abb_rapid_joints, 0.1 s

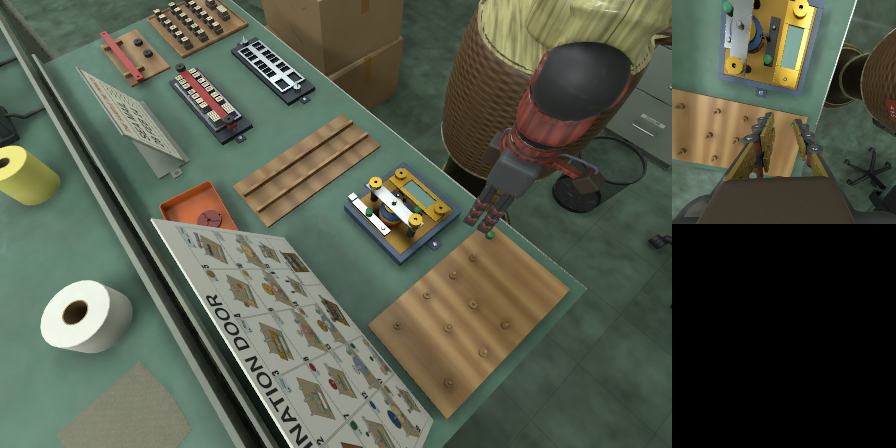R joints 15 3 41 109 -1 27 98, 440 -109 108, -1 0 -100, -93 38 0, 31. Torso joints 310. Base. Camera 784 -268 635, -44 -15 -88, -24 97 -4
MoveAbsJ [14.8,2.8,41.4,108.7,-0.5,27.2,97.7], vmax, fine, tool0;
g_MoveTo 30.9;
Set_torso [309.9];
Set_base [0.0,0.0,0.0];

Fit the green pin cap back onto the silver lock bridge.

MoveAbsJ [12.2,3.0,42.6,109.5,-0.3,25.0,91.1], vmax, fine, tool0;
Set_base [0.1,-0.1,0.0];
